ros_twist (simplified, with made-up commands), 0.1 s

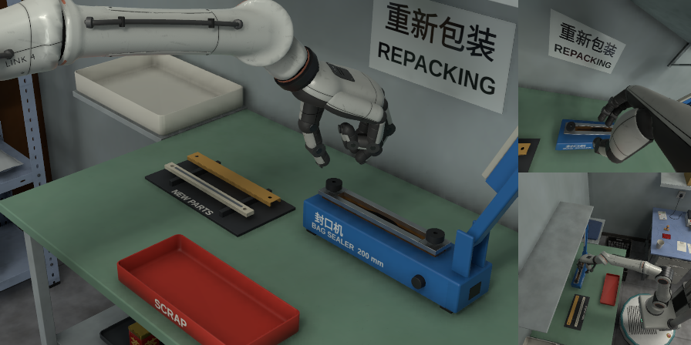R 686 -233 197, 19 10 -98, 78 -62 9, 38, tips 21 37 176, 34 96 178, 9 96 178, -14 57 94, -30 55 85. Base. Camera -336 -787 791, 72 50 -48, 57 -82 0

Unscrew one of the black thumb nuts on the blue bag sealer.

twist: {linear: {x: 0.169, y: 0.097, z: -0.082}, angular: {x: -0.22, y: 0.45, z: 0.26}}
gripper: {position: 0.038}
thumb: {thumb_x: 0.000, thumb_y: 0.000, thumb_z: 0.000}
index: {index_x: 0.000, index_y: 0.000, index_z: 0.000}
middle: {middle_x: 0.000, middle_y: 0.000, middle_z: 0.000}
ring: {ring_x: 0.000, ring_y: 0.000, ring_z: 0.000}
little: {little_x: 0.000, little_y: 0.000, little_z: 0.000}
cmd_vel: {linear: {x: 0.000, y: 0.000}, angular: {z: 0.00}}
